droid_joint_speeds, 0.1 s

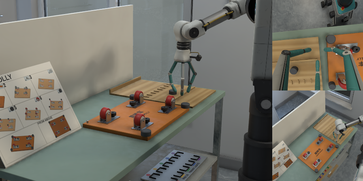R joints 45 94 -72 125 76 -67 -6, 357 -491 73, 0 0 -100, 76 65 0, 54, tips 0 -33 199, 29 17 200, -28 16 199. Torso joints 470. Base. Camera 74 1470 636, 24 -93 -27, -97 -25 0

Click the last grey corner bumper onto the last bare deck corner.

[0.05, -0.18, 0.15, -0.83, 0.29, -0.10, -0.73, 0.69, 0.000, 0.000, 0.000, 0.000, 0.000, 0.000, 0.000, 0.000, 0.000, 0.000, 0.000, 0.000, 0.00]
